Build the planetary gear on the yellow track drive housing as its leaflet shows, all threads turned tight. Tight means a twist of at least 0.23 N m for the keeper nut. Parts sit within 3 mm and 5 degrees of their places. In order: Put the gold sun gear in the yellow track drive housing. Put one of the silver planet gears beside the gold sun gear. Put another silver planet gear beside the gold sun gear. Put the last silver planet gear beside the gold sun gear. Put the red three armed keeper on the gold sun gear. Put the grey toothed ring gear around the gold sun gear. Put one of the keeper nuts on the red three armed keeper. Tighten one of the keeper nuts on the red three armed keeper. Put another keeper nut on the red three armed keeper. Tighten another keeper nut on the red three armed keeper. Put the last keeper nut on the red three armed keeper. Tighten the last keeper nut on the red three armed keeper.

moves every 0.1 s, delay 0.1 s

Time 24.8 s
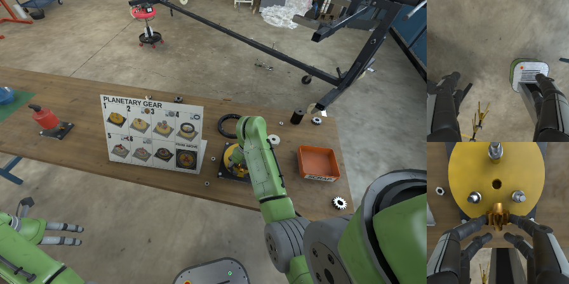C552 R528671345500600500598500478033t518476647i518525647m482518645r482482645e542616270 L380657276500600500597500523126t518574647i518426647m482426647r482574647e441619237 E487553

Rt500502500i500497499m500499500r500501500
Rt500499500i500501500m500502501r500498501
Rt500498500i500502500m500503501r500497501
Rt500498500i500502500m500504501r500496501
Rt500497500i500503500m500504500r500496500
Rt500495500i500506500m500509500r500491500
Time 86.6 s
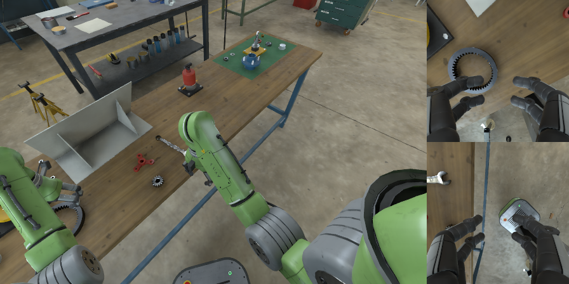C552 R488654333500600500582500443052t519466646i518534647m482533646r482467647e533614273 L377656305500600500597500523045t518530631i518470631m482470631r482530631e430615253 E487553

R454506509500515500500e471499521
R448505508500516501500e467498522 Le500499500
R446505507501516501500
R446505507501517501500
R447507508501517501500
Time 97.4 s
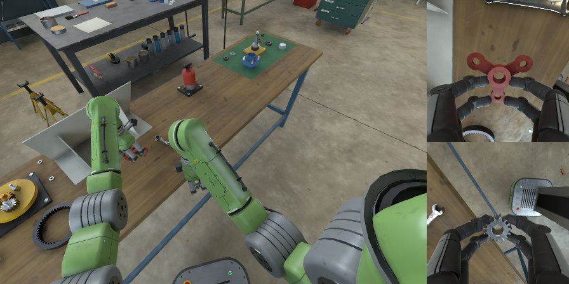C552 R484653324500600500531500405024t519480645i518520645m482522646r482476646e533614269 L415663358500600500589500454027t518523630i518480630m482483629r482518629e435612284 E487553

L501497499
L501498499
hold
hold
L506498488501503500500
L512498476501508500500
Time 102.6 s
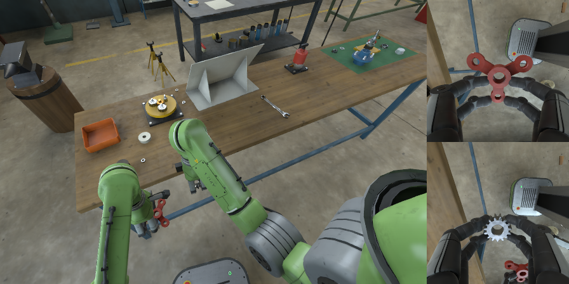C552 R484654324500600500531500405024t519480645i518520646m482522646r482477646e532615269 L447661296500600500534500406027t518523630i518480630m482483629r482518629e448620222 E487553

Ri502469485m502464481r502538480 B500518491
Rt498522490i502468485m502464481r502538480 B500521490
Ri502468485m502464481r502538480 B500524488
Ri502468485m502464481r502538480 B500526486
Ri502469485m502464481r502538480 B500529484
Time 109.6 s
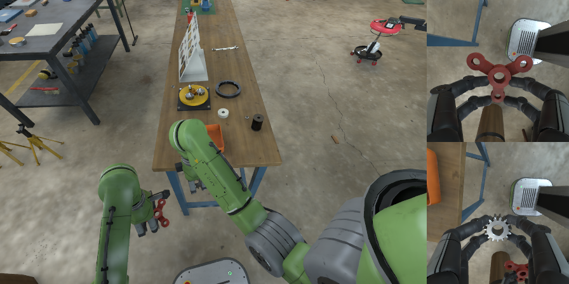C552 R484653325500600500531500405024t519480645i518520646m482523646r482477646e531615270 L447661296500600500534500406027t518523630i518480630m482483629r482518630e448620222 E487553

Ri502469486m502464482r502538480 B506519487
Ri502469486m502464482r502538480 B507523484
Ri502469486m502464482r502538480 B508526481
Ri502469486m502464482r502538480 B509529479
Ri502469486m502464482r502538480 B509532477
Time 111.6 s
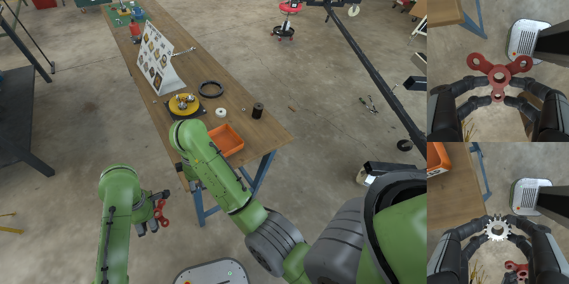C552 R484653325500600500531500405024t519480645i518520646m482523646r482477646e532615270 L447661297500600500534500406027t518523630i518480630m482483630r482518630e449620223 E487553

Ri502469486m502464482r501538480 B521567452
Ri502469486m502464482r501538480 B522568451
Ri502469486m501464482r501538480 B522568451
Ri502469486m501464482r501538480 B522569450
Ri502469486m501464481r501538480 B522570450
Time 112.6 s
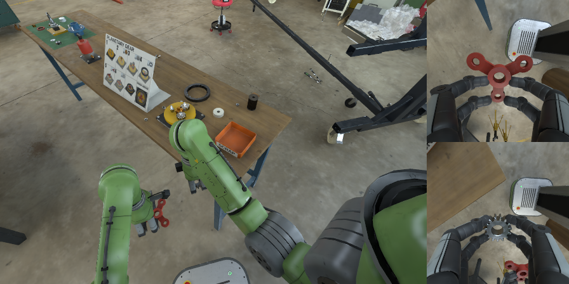C552 R484653325500600500531500405024t519480645i518520646m482523646r482477646e533615270 L447662296500600500534500406027t518523630i518480630m482483630r482518630e450620223 E487553

Rt499522490i502469486m501464481r501538480 B522569451
Ri502469486m501464481r501538480 B522568452
Ri501469486m501464482r501538480 B521567452
Ri501469486m501464482r501538480 B521566453
Ri501469486m501464482r501538480 L501499500 B521565454
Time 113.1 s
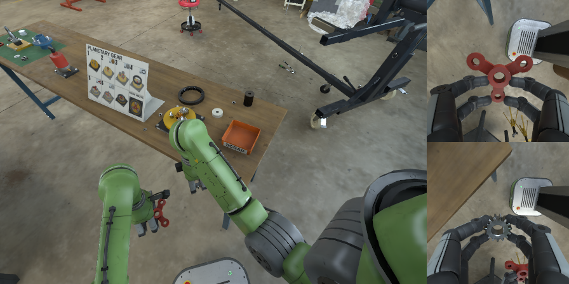C552 R484653325500600500531500405024t519480645i518520646m482523646r482477646e533615270 L447661296500600500534500406027t518523630i518480630m482483630r482518630e450620223 E487553

Ri501469486m501464481r501538480 B520563455
Ri501469486m501464481r501538480 B519561456
Ri501469486m501464481r501538480 B519559457
Ri501469486m501464482r501538480 B518558459
Ri501469486m501464482r501538480 B517556460
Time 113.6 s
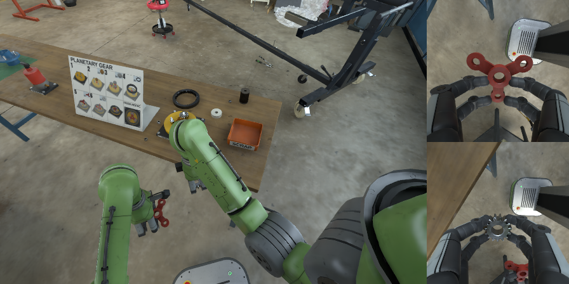C552 R484653325500600500531500405024t519480645i518520646m482523646r482477646e533615270 L447662296500600500534500406027t518523630i518480630m482483630r482518630e450620223 E487553

Ri501469486m501464481r501538480 B517554462
Ri501469486m501464481r501538480 B516551463
Ri501469486m501464481r501538480 B515549465
Ri501469486m501464482r501538480 B514547467
Ri501469486m501464482r501538480 B514544469
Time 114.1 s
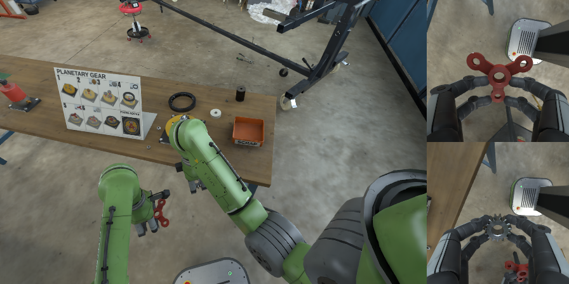C552 R484653325500600500531500405024t519480645i518520646m482523646r482477646e533615270 L447662296500600500534500406027t518523630i518480630m482483630r482518630e450620223 E487553

Ri501469486m501464481r501538480 B513541471
Ri501469486m501464481r501538480 B512538473
Ri501469486m501464481r501538480 B510536475
Ri501469486m501464481r501538480 B509533477
Ri501469486m501464482r501538480 B508529479
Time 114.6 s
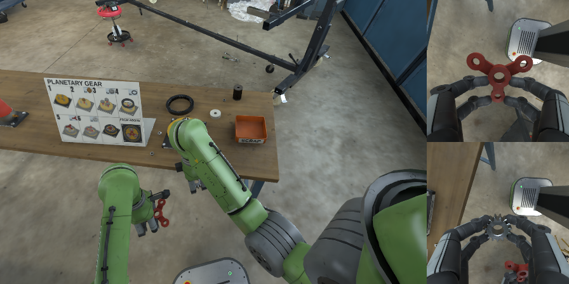C552 R484653325500600500531500405024t519480645i518520646m482523646r482477646e533615270 L447662296500600500534500406027t518523630i518480630m482483630r482518630e450620222 E487553

Ri501469486m501464482r501538480 B508525481
Ri501469486m501464481r501538480 B507523484
Ri501469486m501464481r501538480 B506520486
Ri501469486m501464481r501538480 B504516489
Ri501469486m501464481r501538480 B503512491
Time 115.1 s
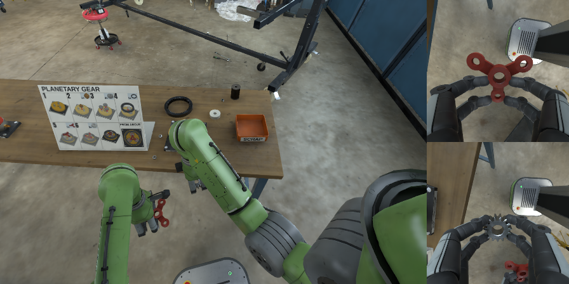C552 R485654325500600500531500405024t519480645i518520646m482523646r482477646e533615270 L448662296501600500534500406027t518523630i518480630m482483630r482518630e450620222 E487553

Ri501469486m501464481r501538480 B502509494
Ri501469486m501464481r501538480 B502505496
Ri501469486m501464481r501538480
Ri501469486m501464481r501538480 B506499501
Ri501469486m501464481r501538480 B514498504
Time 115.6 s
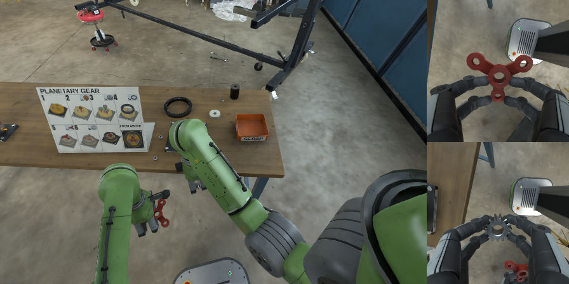C552 R484653325500600500531500405024t519480645i518520646m482523646r482477646e533615271 L447661297500600500534500406027t518523630i518480630m482483630r482518630e450620223 E487553

Ri501469486m501464481r501538480 B524496507
Ri501469486m501464481r501538480 B533495509
Ri501469486m501464481r501538480 B542494511
Ri501469486m501464481r501538480 B549493512
Ri501469486m501464481r501538480 B554492514
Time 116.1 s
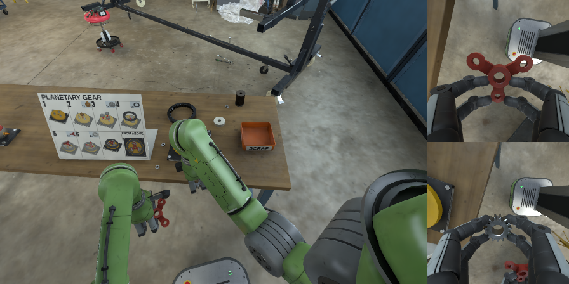C552 R484653325500600500531500405024t519480645i518520646m482523646r482477646e532615271 L447661297500600500534500406027t518523630i518480630m482483630r482518630e449621223 E487553

Ri501469486m501464481r501538480 B557491515
Ri501469486m501464481r501538480 B559491516
Ri501469486m501464481r501538480 B559491516
Ri501469486m501464481r501538480 B557492515
Ri501469486m501464481r501538480 Lt500493495i499512493m499506498r499492496 B554492514
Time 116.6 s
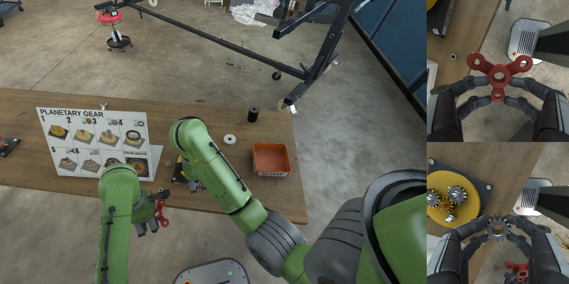C552 R484654324500600500531500405024t519480645i518520646m482523646r482477646e532615269 L447662296500600500534500406027t518523630i518480630m482483630r482518630e449620222 E487553

Ri501469486m501464481r501538480 B549493513
Ri501469486m501464481r501538480 B543493511
Ri501469486m501464481r501538480 B535494509
Ri501469486m501464481r501538480 B526496507
Ri501469486m501464481r501538480 B516498504
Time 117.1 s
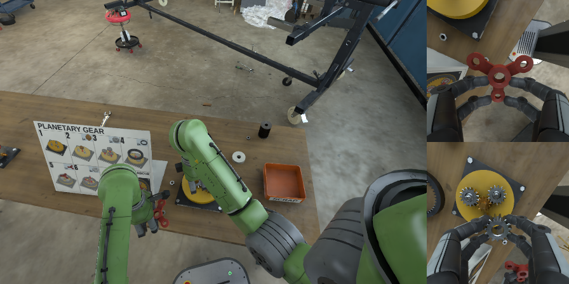C553 R484654324500600500531500405024t519480645i518520646m482523646r482477646e533615268 L447662295500600499534499406027t518523629i518480630m482483630r482518630e449620220 E487553

Ri501469486m501464481r501538480 B507499502
Ri501469486m501464481r501538480
Ri501469486m501464481r501538480
Ri501469486m501464481r501538480
Ri501469486m501464481r501538480
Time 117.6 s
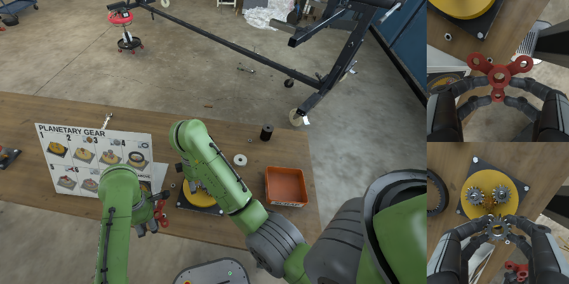C552 R484653325500600500531500405024t519480645i518520646m482523646r482477646e533615270 L447661296500600500534500406027t518523629i518480630m482483630r482518630e449620223 E487553

Ri501469486m501464481r501538480
Ri501469486m501464481r501538480
Ri501469486m501464481r501538480
Ri501469486m501464481r501538480
Ri501469486m501464481r501538480
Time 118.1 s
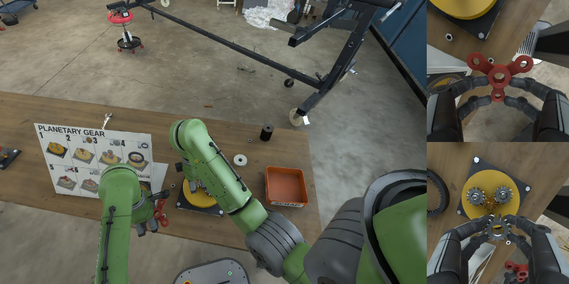C552 R484654324500600500531500405024t519480645i518520646m482523646r482477646e533615269 L447662296500600500534500406027t518523629i518480630m482483630r482518630e449620222 E487553

Ri501469486m501464481r501538480
R498503502i501469486m501464481r501538480 L500493500
R494510506i501469486m501464481r501538480 L500484500t500493497i499512493m499506497r499492496
R491514508i501469486m501464481r501538480e494506507 L501479499e500491503
R492515507i501469486m501464481r501538480e495504505 L501483499
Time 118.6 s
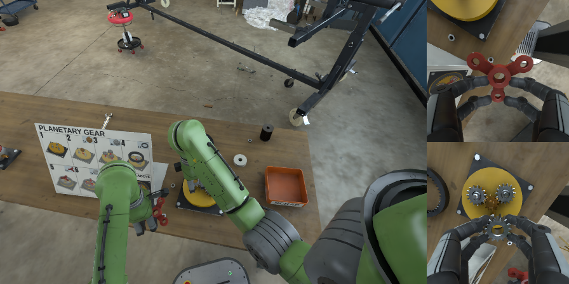C552 R482657327500600500531499405024t519480645i518520646m482523646r482477646e531617272 L447656296500600500534500406027t518523629i518480629m482483630r482518630e449618223 E487553

R495512504i501469486m501464481r501538480 L500489499
R498508500i501469486m501464481r501538480 L500493499
R500505499i501469486m501464481r501538480
Ri501469486m501464481r501538480
R501501499i501469486m501464481r501538480
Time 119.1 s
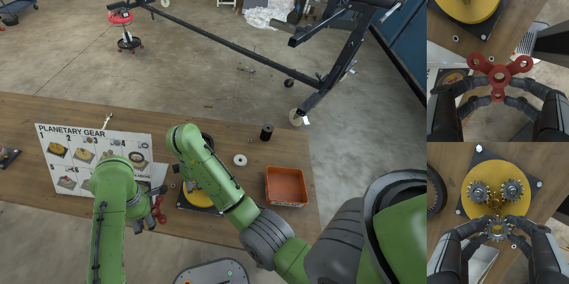C552 R480662328500600500531500405024t519480645i518520646m482523646r482477646e530619273 L447654296500600500534500406027t518523629i518480629m482483630r482518630e449616224 E487553

Ri501469486m501464481r501538480 Li499512493m499507497r499491496
R500499499500499500500i501469486m501464481r501538480
Ri501469486m501464481r501538480
Ri501469486m501464481r501538480
R501499499i501469486m501464481r501538480 Li499512493m499507496r499491495
Ri501469486m501464481r501538480 Li499512493m499507496r499491495
Ri501469486m501464481r501538480 Li499512493m499507497r499491495
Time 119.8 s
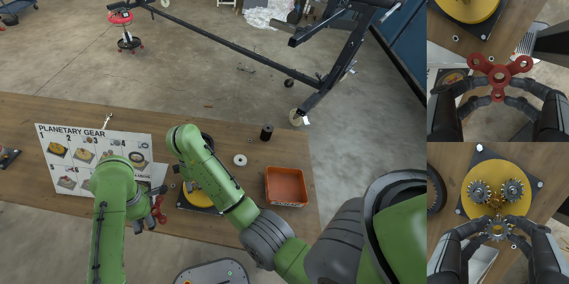C552 R480662328500600500531500405024t519480645i518520646m482523646r482477646e530619273 L447654296500600500534500406027t518523629i518480629m482483630r482518630e449616224 E487553

Ri501469486m501464481r501538480 Li499512494m499507497r499491496
R501503499i501469486m501464481r501538480 Li499512494m499507497r499491496
R501511500i501469486m501464481r501538480 Li499512494m499507497r499491496
R501516500i501469486m501464481r501538480 Li499512493m499507497r499491495
R501515500i501469486m501464481r501538480 Li499512493m499507497r499491495
R501512499i501469486m501464481r501538480 Li499512493m499507497r499491495
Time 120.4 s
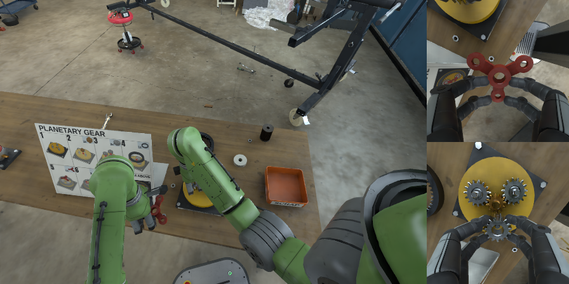C552 R481667328500600499531499405024t519480645i518520646m482523646r482477646e530622272 L447654296500600500534500406027t518523629i518480629m482483630r482518630e449616224 E487553

R500510498i501469486m501464481r501538480 Li499512494m499507497r499491496
R500509499i501469486m501464481r501538480 Li499512494m499507497r499491496
R501508499i501469486m501464481r501538480 Li499512493m499507497r499491495
R501506499i501469486m501464481r501538480 Li499512493m499507497r499491495
R501504499i501469486m501464481r501538480 Li499512493m499507497r499491495
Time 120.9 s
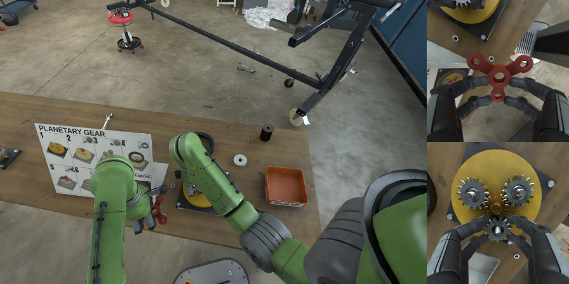C552 R481673328500600500531500405024t519480645i518520646m482523646r482477646e531625272 L447654296500600500534500406027t518523629i518480629m482483630r482518630e449616224 E487553

Ri501469486m501464481r501538480 Li499512493m499507497r499491495
Ri501469486m501464481r501538480 Li499512493m499507497r499491495
Ri501469486m501464481r501538480 Li499512493m499507497r499491495
Ri501469486m501464481r501538480 Li499512493m499507496r499491495
Ri501469486m501464481r501538480 Li499512493m499507496r499491495
Ri501469486m501464481r501538480 Li499512493m499507496r499491495
Ri501469486m501464481r501538480 Li499512493m498507497r499491495
R500500499t500511496i501483495m501480493r501521493 Li499512493m498507497r499491495
Rt500501500i500499500m500499500r500501500 Li499512493m498507497r498491495
Rt500499500i500501500m500501500r500499500 Li499512493m498507497r498491495
Rt500498500i500501500m500501500r500499500 Li499512493m498507497r498491495
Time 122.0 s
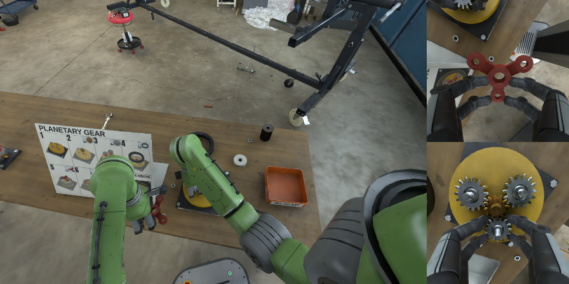C552 R480674329500600500531500405027t519479645i518521646m482524646r482475646e531625272 L447654297500600500534500406027t518523629i518480629m482483630r482518630e449616224 E487553

Rt500498500i500502500m500501500r500499500 Li498512493m498507496r498491495
Rt500497500i500502500m500502500r500499500 Li498512493m498507496r498491495
Rt499491501i500510500m500507500r500494500 Li498512493m498507496r498491495
R500500499t499489501i500511500m500507500r500493500 Li498512493m498507497r498491495
Rt499489501i500512500m500505500r500495500 Li498512493m498507497r498491495
Rt500496501i500504500r500498500 Li498512493m498507497r498491495
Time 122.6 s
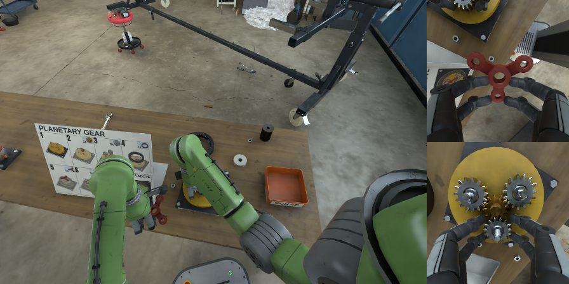C552 R480674328500600500531500405046t519469646i518531646m482531646r482468647e531625272 L447654296500600500534500406027t518523629i518480629m482483629r482518629e449616224 E487553

Rt500500501i500500501 Li498512493m498507496r498491495
Rt500502500i500498500 Li498512493m498507496r498491495
Ri500498500 Li498512493m498507496r498491495
Li498512493m498507497r498491495
Li498512493m498507497r498491495
R501493499 Li498512493m498507497r498491495
R501482499 Li498512493m498507497r498491495
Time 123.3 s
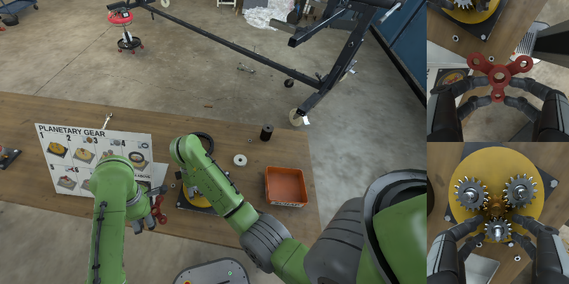C552 R481673328500600500531500405049t518468646i518532646m482532646r482467647e531625272 L447654296500600500534500406027t518523629i518480629m482483629r482518629e449616224 E487553

R501474499 Li498512493m498507496r498491495
R501472499 Li498512493m498507496r498491495
R501477499 Li498512493m498507496r498491495
R500484499 Li498512493m498507497r498491495
R500491499 Li498512493m498507497r498491495
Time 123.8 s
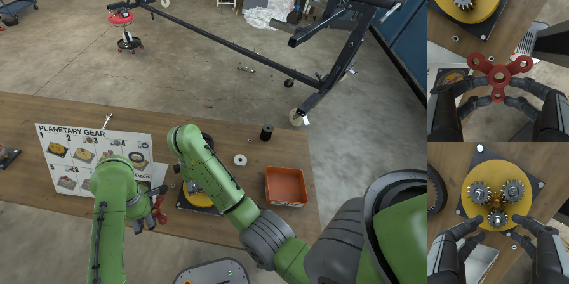C552 R481662328500600500531500405049t518468646i518532646m482532646r482467647e530620273 L447654296500600500534500406027t518523629i518480629m482483629r482518629e449616224 E487553

R500495499 Li498512493m498507497r498491495
R501497499 Li498512493m498507497r498491495
Li498512493m498507497r498491495
Li498512493m498507496r498491495
Li498512493m498507496r498491495
Li498512493m498507497r498491495
